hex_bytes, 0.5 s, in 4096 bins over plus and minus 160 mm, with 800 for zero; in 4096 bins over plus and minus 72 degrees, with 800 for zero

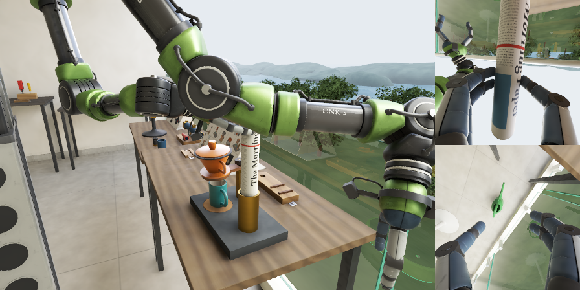R 288 328 351, 0 100 0, 53 0 85, 75, tips 0 -47 145, 12 45 147, -12 45 147. L 75 145 607, 94 32 -8, 8 1 100, 36, tips 0 27 144, 12 -26 146, -12 -25 146. Base. Camera 471, 0 31 95, 100 1 0

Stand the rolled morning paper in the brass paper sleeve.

80080080080080080066C8008008008008008008008008008377FF811800800800D4E80080380C800800800800800800800800800
